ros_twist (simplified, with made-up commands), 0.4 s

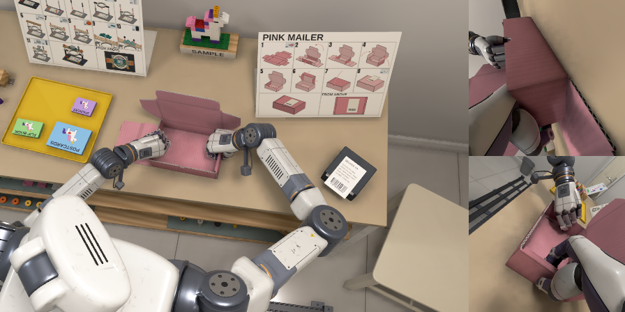R 512 -96 36, 1 8 -100, -5 100 8, 4, tips 16 31 124, 21 51 122, 7 50 121, -11 45 58, -22 42 50. L 542 109 26, 83 9 -55, -10 99 1, 0, tips 15 -37 106, 20 -51 108, 6 -46 62, -10 -43 56, -22 -42 51. Base. Camera 47 -254 1330, 34 8 -94, 23 -97 0

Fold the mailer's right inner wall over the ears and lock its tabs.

right_twist: {linear: {x: 0.000, y: -0.002, z: -0.043}, angular: {x: 0.17, y: 0.00, z: 0.00}}
right_gripper: {position: 0.000}
right_thumb: {thumb_x: -0.003, thumb_y: 0.001, thumb_z: -0.002}
right_index: {index_x: 0.000, index_y: 0.002, index_z: 0.002}
right_middle: {middle_x: -0.001, middle_y: 0.003, middle_z: 0.003}
right_ring: {ring_x: 0.000, ring_y: 0.000, ring_z: 0.000}
right_little: {little_x: 0.000, little_y: 0.000, little_z: 0.000}
left_twist: {linear: {x: 0.000, y: 0.000, z: 0.000}, angular: {x: 0.00, y: 0.00, z: 0.00}}
left_gripper: {position: 0.000}
left_thumb: {thumb_x: 0.000, thumb_y: 0.000, thumb_z: 0.000}
left_index: {index_x: 0.000, index_y: 0.000, index_z: 0.000}
left_middle: {middle_x: 0.000, middle_y: 0.000, middle_z: 0.000}
left_ring: {ring_x: 0.000, ring_y: 0.000, ring_z: 0.000}
left_little: {little_x: 0.000, little_y: 0.000, little_z: 0.000}
cmd_vel: {linear: {x: 0.000, y: 0.000}, angular: {z: 0.000}}
